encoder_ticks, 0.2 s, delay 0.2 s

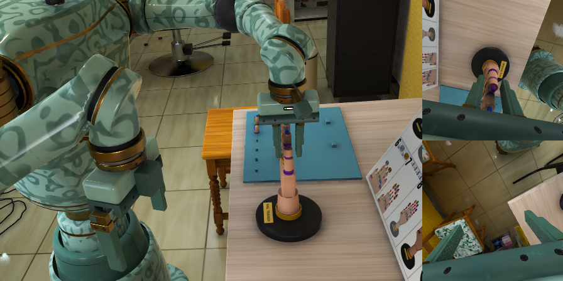R joints 93 69 -64 111 149 -141 97, 440 -363 1044, 0 0 -100, 0 100 0, 110. L joints 102 3 -91 62 -122 109 -48, 567 -7 964, 0 -1 -100, -95 -30 0, 29. Torso joints 281. Base. Camera 741 -744 1463, -36 77 -52, 93 36 -11
3107,2831,1319,3308,3747,447,3148,110,3210,2080,1008,2754,661,3285,1497,29,281,0,0,2048

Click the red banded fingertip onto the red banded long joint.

3106,2830,1319,3308,3746,448,3148,110,3246,2084,1030,2755,654,3338,1470,29,281,0,0,2048
